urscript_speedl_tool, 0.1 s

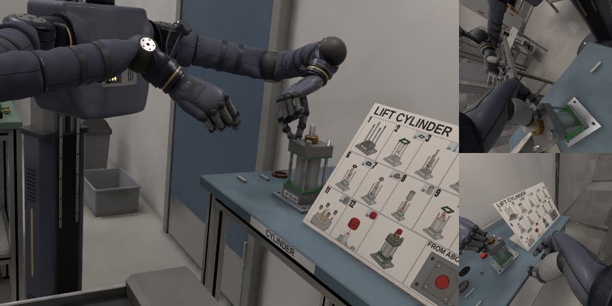R 16 222 1054, 48 71 52, 74 0 -68, 11, tips 15 28 124, 15 65 125, 6 43 74, -10 40 66, -21 39 59. L 176 260 1194, 13 94 -32, 93 0 37, 1, tips 15 -35 124, 16 -58 125, 7 -44 63, -10 -43 56, -22 -41 51. Base. Camera 427, 2 26 97, 100 -9 0

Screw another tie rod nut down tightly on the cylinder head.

speedl(in_tool([0.000, 0.000, 0.000, 0.00, 0.00, 0.00]), a=5) # right
rq_move(224) # right
set_thumb([0.000, 0.000, 0.000]) # right
set_index([0.000, 0.000, 0.000]) # right
set_middle([0.000, 0.000, 0.000]) # right
set_ring([0.000, 0.000, 0.000]) # right
set_little([0.000, 0.000, 0.000]) # right
speedl(in_tool([0.000, 0.000, 0.000, 0.09, -0.01, 0.16]), a=5) # left
rq_move(255) # left
set_thumb([0.000, 0.000, 0.000]) # left
set_index([0.000, 0.000, 0.000]) # left
set_middle([0.000, 0.000, 0.000]) # left
set_ring([0.000, 0.000, 0.000]) # left
set_little([0.000, 0.000, 0.000]) # left
set_base([0.000, 0.000, 0.00])
